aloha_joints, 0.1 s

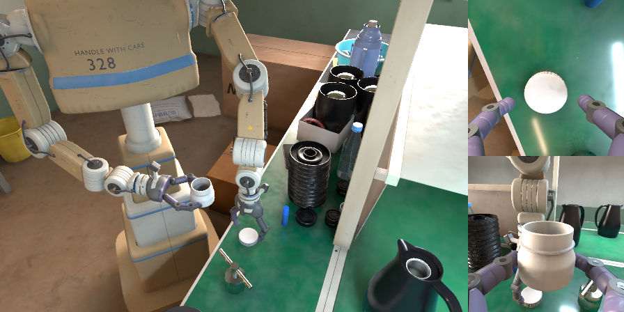R joints 7 3 -41 78 -17 8 94, 397 95 210, 55 84 -5, 84 -55 0, 57, tips 0 -37 145, 0 37 146. L joints 66 8 -108 39 -58 0 -26, 440 223 43, -1 0 -100, 87 49 0, 75, tips 0 46 146, 0 -45 146. Torso joints 620. Camera 1020 -46 861, -72 28 -63, 38 93 -2
[1.150, 0.141, -1.882, 0.682, -1.018, 0.003, -0.449, 0.59, 0.000, 0.046, 0.146, 0.000, -0.045, 0.146, 0.121, 0.053, -0.710, 1.356, -0.293, 0.137, 1.634, 0.45, 0.000, -0.037, 0.145, 0.000, 0.037, 0.146, 0.620]

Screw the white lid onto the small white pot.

[1.106, 0.073, -1.925, 0.529, -0.973, 0.064, -0.495, 0.60, 0.000, 0.047, 0.146, 0.000, -0.046, 0.146, 0.121, 0.054, -0.710, 1.356, -0.293, 0.137, 1.634, 0.34, 0.000, -0.006, 0.137, 0.000, -0.006, 0.131, 0.620]
